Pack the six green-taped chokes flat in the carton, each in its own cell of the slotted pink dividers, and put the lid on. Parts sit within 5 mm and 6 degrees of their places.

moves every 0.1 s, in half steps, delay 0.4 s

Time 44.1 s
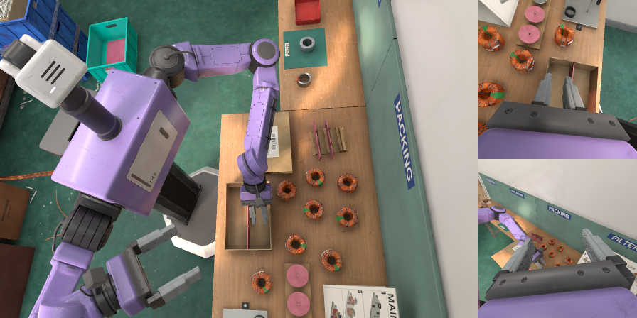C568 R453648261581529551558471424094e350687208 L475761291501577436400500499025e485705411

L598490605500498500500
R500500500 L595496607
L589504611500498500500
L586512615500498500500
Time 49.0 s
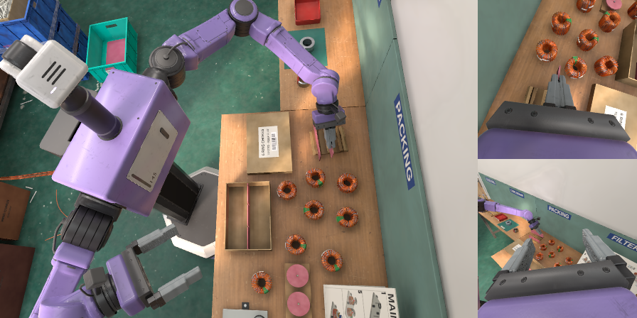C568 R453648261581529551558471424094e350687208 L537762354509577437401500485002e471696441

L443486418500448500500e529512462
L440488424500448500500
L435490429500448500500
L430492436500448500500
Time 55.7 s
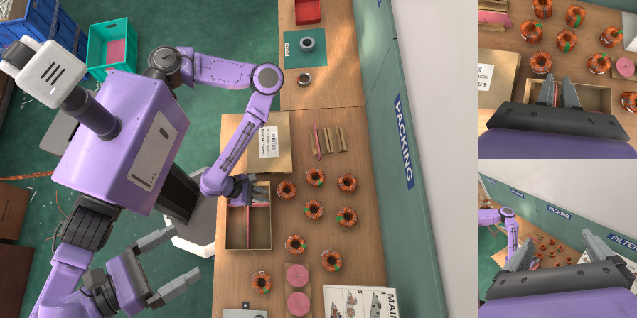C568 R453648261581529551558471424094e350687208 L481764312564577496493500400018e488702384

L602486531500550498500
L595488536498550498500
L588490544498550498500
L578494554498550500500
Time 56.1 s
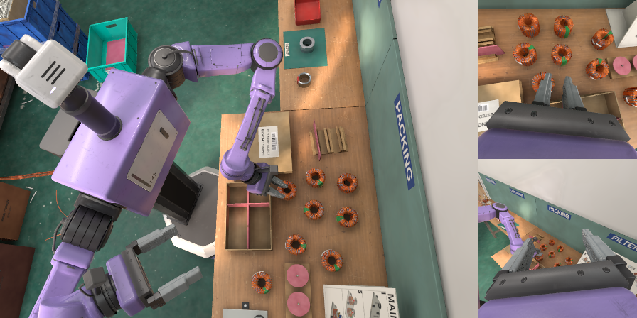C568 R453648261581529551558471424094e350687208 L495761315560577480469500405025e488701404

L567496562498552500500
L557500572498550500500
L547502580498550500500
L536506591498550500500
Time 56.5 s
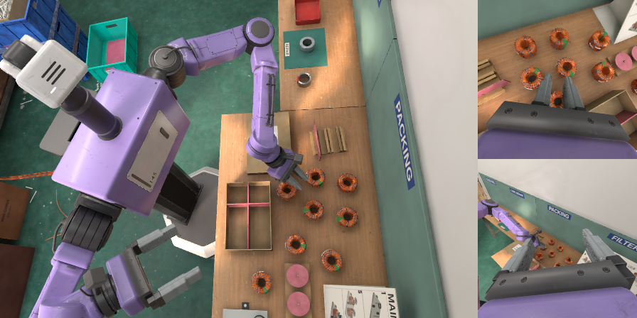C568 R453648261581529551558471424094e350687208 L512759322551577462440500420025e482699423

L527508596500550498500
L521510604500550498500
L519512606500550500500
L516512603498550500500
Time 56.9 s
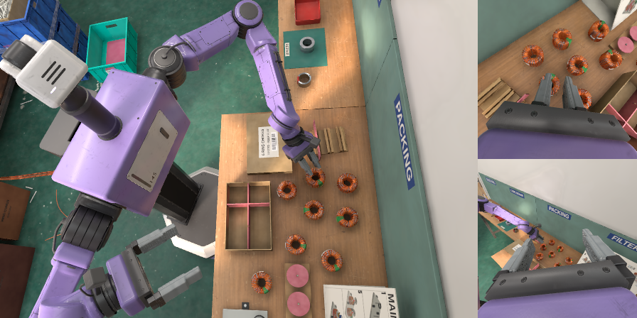C568 R453648261581529551558471424094e350687208 L522759334538577449420500440025e474695437

L513512593498550500500
L507510576498546500500
L505508554498540500500
L504512542498530500500
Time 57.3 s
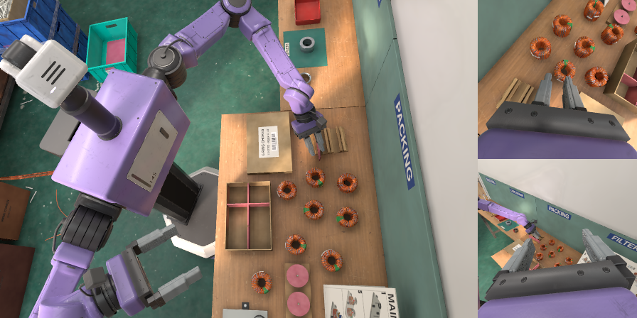C568 R453648261581529551558471424094e350687208 L525761351523577441407500464025e466691446

L506522542
L506528540
L505530527
L501524514
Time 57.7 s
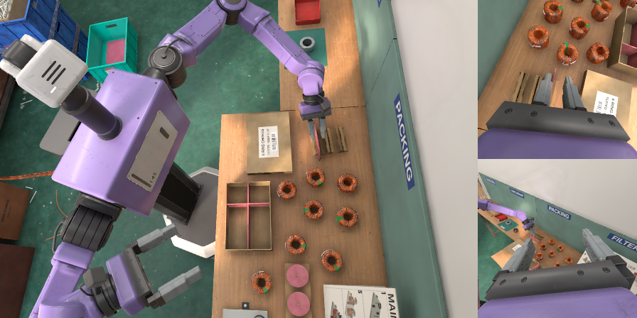C568 R453648261581529551558471424094e350687208 L527763363508577436401500488025e462691449

hold
hold
hold
hold
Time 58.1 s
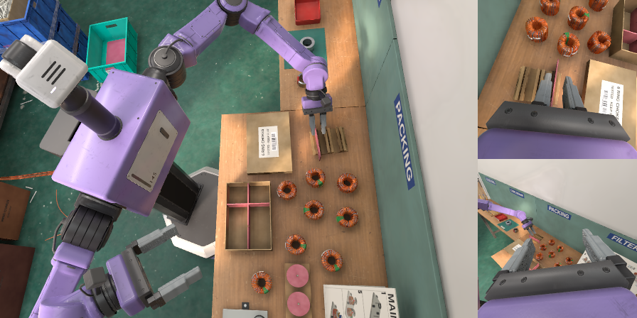C568 R453648261581529551558471424094e350687208 L528767369504576436400500493025e462692449

hold
L501506485
L504514469
L505528444e529520472
L507540431502500498500e535530462
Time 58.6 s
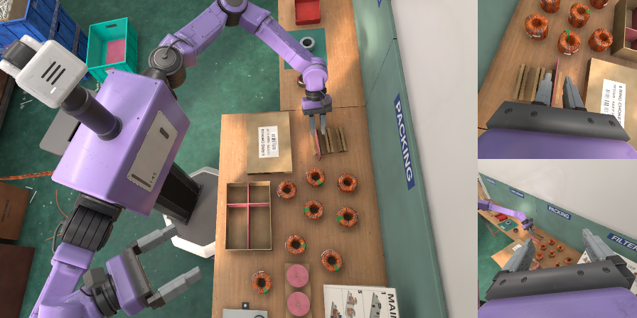C568 R453648261581529551558471424094e350687208 L528768369504576436400500493025e463692449

L505552442e533530463
L503556465
L502550487
L500536498
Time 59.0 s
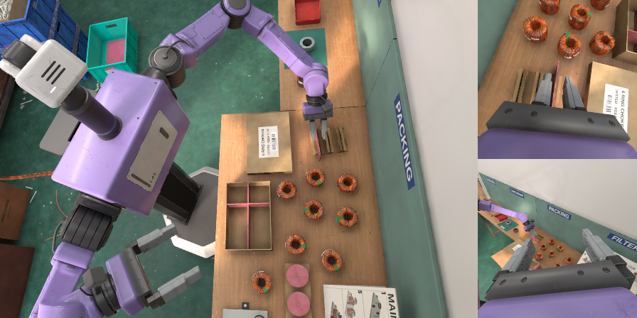C568 R453648261581529551558471424094e350687208 L528770365504576436400500493025e465693447

L498522500
hold
hold
hold
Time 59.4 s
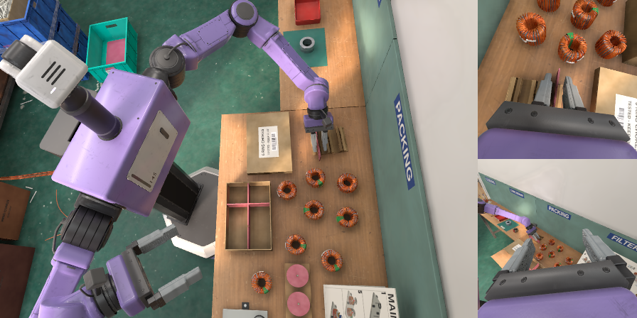C568 R453648261581529551558471424094e350687208 L529780358505577436400501493025e470698441

L500500500500500500475
hold
hold
hold
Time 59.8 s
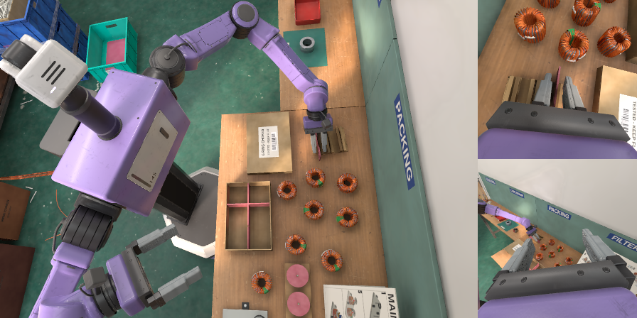C568 R453648261581529551558471424094e350687208 L529782358505577436400501493025e470699441

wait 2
L500486500
L500466500
L500432500500500502500
L497406496
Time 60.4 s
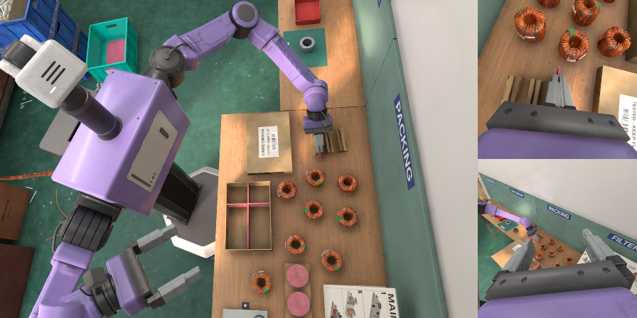C568 R453648261581529551558471424094e350687208 L529782358505577436400501493002e470699441

L491404485500498502500
L484418473500494502500
L478442460500482502500
L476462450500470502500
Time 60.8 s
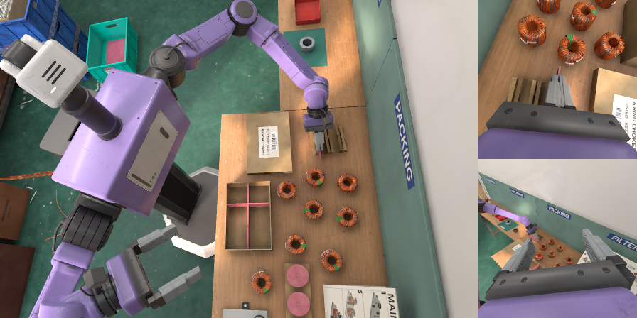C568 R453648261581529551558471424094e350687208 L529775358505577436400500493002e469697442

L469474437500460502500
L462478424500454502500
L454478413500450500500
L451478408500450500500e530504467
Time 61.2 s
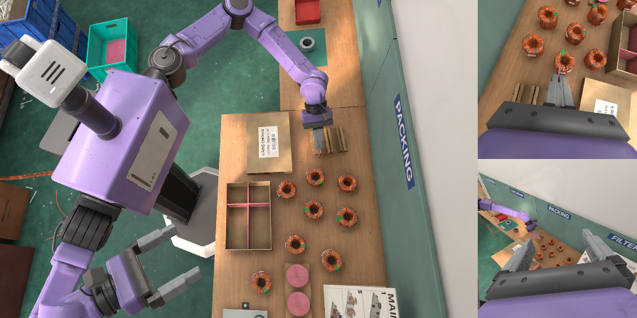C568 R453648261581529551558471424094e350687208 L526762353508577437401499487002e467692445

L449480406500448500500
L449484408500448502500
L450486412500448500500
L446490415500448500500
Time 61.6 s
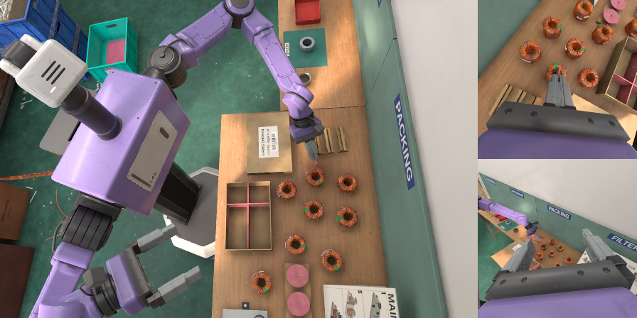C568 R453648261581529551558471424094e350687208 L520759341522578442407499463002e468690444

L443492418500446500500
L437496421500446500500
L434500424500448500500
L428506427500448500500
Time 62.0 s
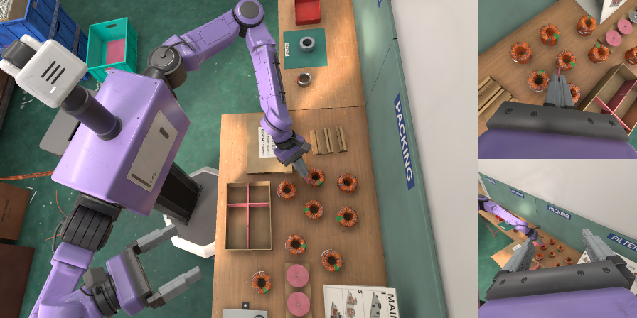C568 R453648261581529551558471424094e350687208 L512757327537579451421499438002e476692435

L425510431500448502500e531516349
L424514434502448502500
L422516434502448502500
L420516436502450502500
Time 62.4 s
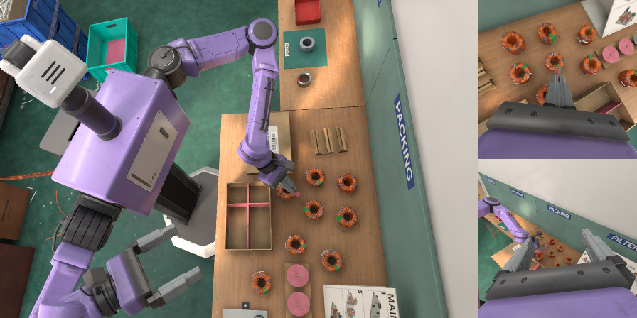C568 R453648261581529551558471424094e350687208 L502756313550579464443499418002e485695417

L427516443502450502500
L438514455502454502500
L453512469500462502500
L465512476500472502500
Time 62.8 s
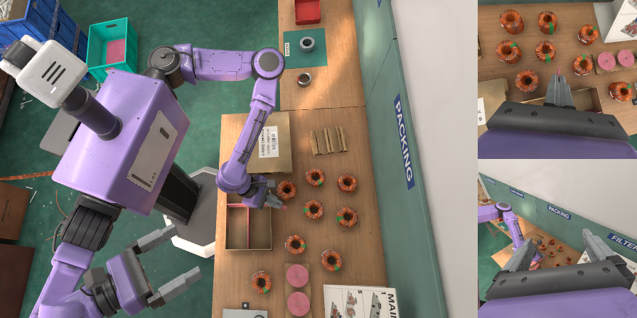C568 R453648261581529551558471424094e350687208 L489759302557580481469499405002e489697392

L469520478500482502500
L469530476
L476532480500498500500
L485528487
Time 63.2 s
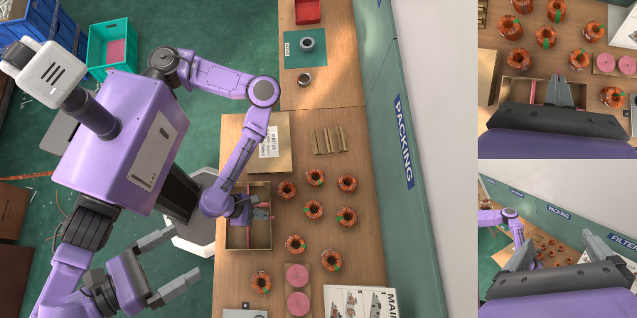C568 R453648261581529551558471424094e350687208 L479761295560580496493500400002e486698371

L495518495
hold
hold
hold
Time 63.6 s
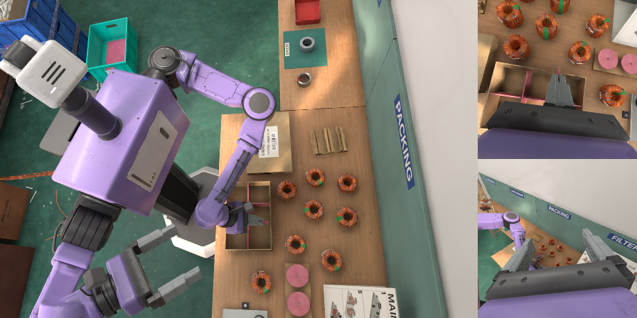C568 R453648261581529551558471424094e350687208 L475765291559580500499500400002e482700363

hold
L500502500
L502504500
L502514502
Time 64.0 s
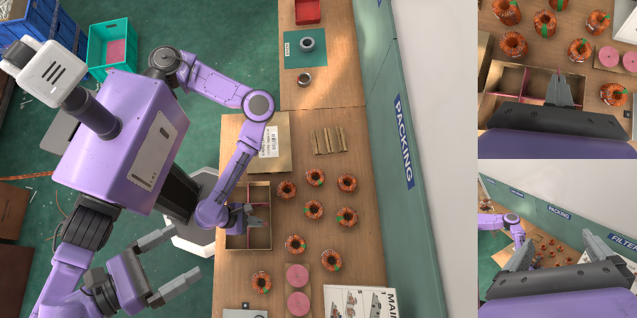C568 R453648261581529551558471424094e350687208 L475767291559580499499500400002e482702362

L502522502
L504520501
L508512500
L506506499501500494500
L502508500500500488500
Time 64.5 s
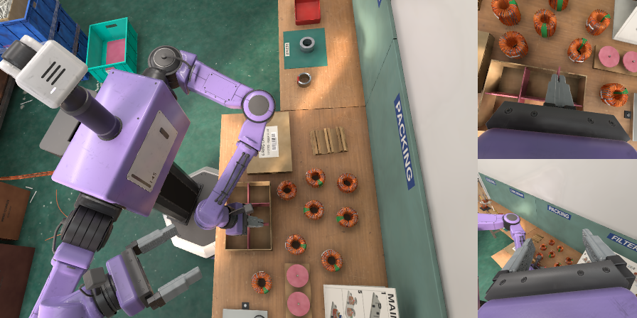C568 R453648261581529551558471424094e350687208 L475768291559580499499500400002e482702362

L498514500500500488500
L496520501
L496526501
L498530500
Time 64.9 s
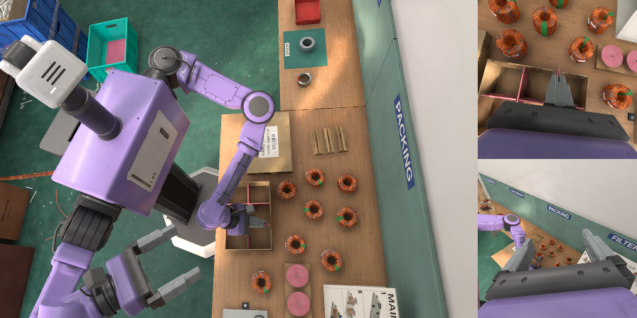C568 R453648261581529551558471424094e350687208 L476771291560580499499500400002e481704362

L498526500
L500520500
hold
hold
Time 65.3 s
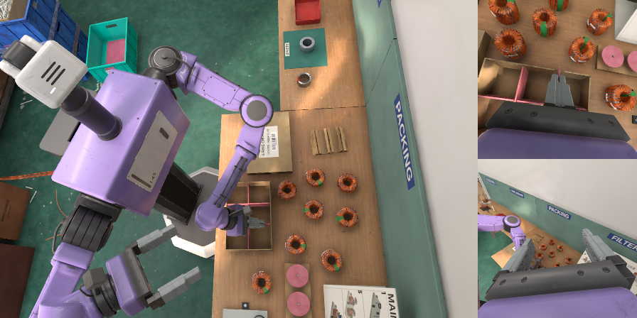C568 R453648261581529551558471424094e350687208 L475773291564577499499500400002e480705360

hold
hold
L498512500
L498522500
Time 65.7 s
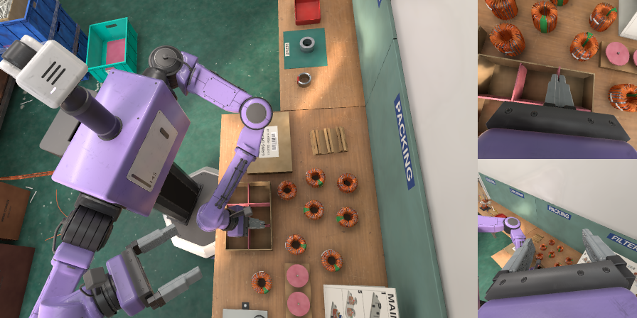C568 R453648261581529551558471424094e350687208 L475777291564577499499500400002e479707360

L498528500
L500526500
hold
hold
hold
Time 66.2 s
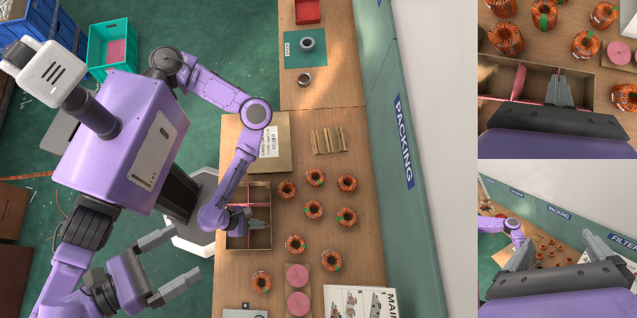C568 R453648261581529551558471424094e350687208 L475779291564577499499500400002e479708360

hold
L500500500500498500516
hold
hold
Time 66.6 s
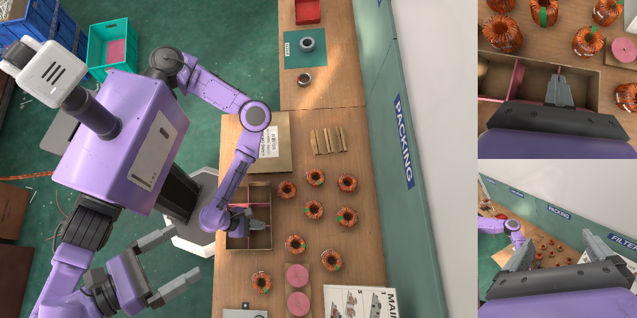C568 R453648261581529551558471424094e350687208 L475782291564577499499500400002e478710360

hold
L500498502
L500486502
L500468502
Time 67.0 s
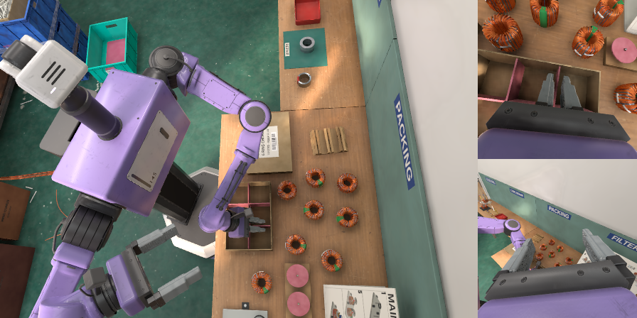C568 R453648261581529551558471424094e350687208 L475782291564577500500500400018e478710360

L502438500
L506414501500502500500
L522412506
L539426511500508500500
L560450516500518498500
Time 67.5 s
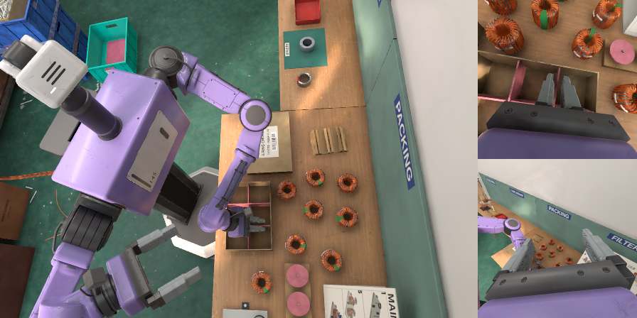C568 R453648261581529551558471424094e350687208 L475779291564577500500500400018e478709360

L577470519500530498482
L598484523499540496500
L616494528499544496500
L627498532497546496500
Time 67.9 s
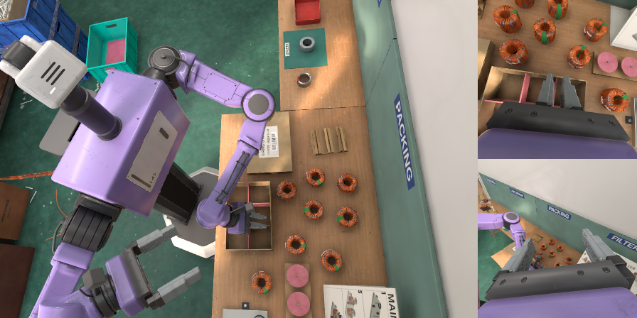C568 R453648261581529551558471424094e350687208 L478767291564577499498500400018e482701363

L631500535497548496500
L629498535497548496500
L625498532497548495500
L609500527497546495500
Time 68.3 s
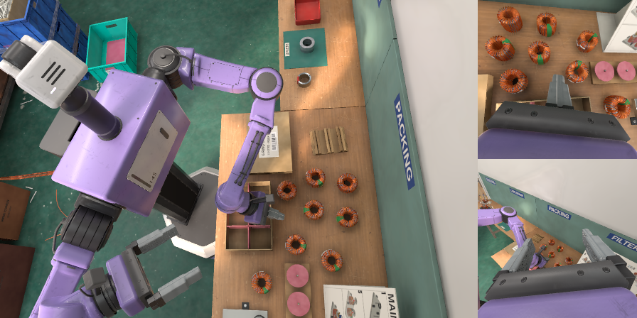C568 R453648261581529551558471424094e350687208 L495763295563576484476500403000e488698378

L594500522497542496500e488508572
L579502519497534496500e489508549
L570502515498526498500
L564506514500518498500
